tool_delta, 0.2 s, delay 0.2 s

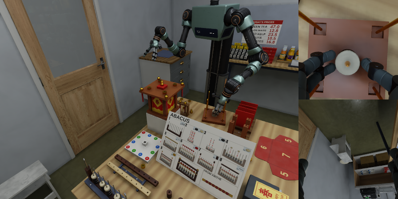R -36 418 1400, -47 83 -32, 56 0 -83, 126, tips 0 -75 146, 12 74 147, -12 74 147. L 431 738 995, -31 94 12, 39 1 92, 40, tips 0 29 145, 12 -28 147, -12 -28 147. Base. Camera 795, -4 52 86, 100 8 0

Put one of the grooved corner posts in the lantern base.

R500500500i500500500m500500500 L509498478500500500502t500501500i500500500m500499500 B500500500
